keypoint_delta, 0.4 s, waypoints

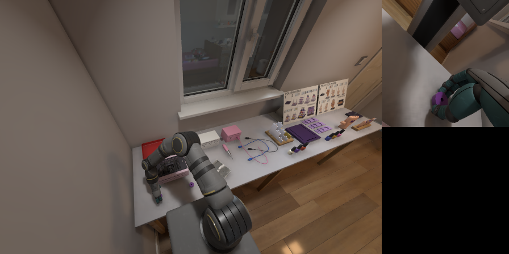R -180 800 250, 1 100 0, 25 0 -97, 22, tips 14 22 104, 20 57 105, 5 57 105. Base. Camera 819, 0 70 72, 100 0 0

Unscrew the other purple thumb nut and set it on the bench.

R500502500498499508502499493t500495500i500506500m500505500 B500500500
